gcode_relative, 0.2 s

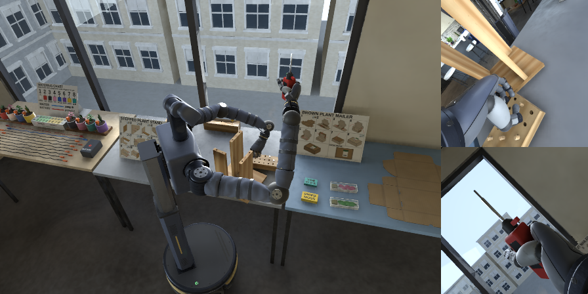R 548 -48 1533, -15 99 7, 95 13 28, 0, tips 24 33 125, 21 47 113, 6 33 95, -8 32 95, -26 44 104. L 521 170 874, 0 0 -100, 92 40 0, 9, tips 18 -30 106, 18 -64 108, 6 -43 74, -10 -40 66, -21 -39 60. Base. Camera -78 -1076 2225, 21 71 -67, 93 -35 -8

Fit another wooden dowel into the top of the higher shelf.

T2 G91 G1 X0.5 Y0.1 Z-14.8
